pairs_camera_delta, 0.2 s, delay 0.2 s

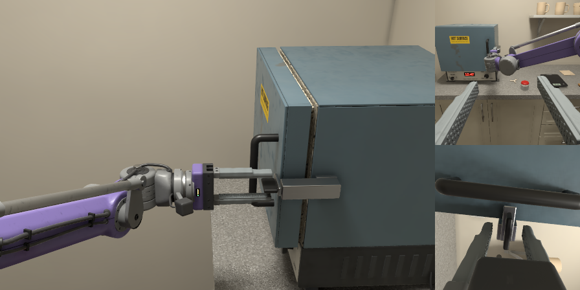R 90 77 862, 100 -2 4, 0 -90 -43, 40. L -583 11 714, 100 5 6, 4 36 -93, 80. Camera 1647, 0 -90 -45

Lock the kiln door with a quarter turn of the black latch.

R: position x=-74 y=+1 z=-2 rotation rx=+0.1 ry=-0.1 rz=-0.1 grip=+32 | L: position x=+0 y=+0 z=+0
